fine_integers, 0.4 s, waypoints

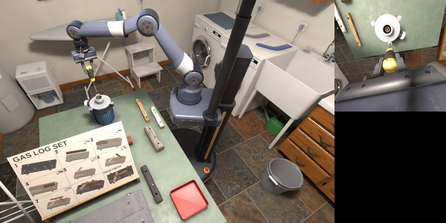R 639 29 1128, 0 1 -100, 81 59 0, 31. Base. Camera 197 848 1724, 0 -68 -74, -100 -4 5
63853,2906,112768,-14264,-27956,-110,3114,0,0,0

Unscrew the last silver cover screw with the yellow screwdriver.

63771,3014,112592,578,-31437,-114,2161,1,3,0
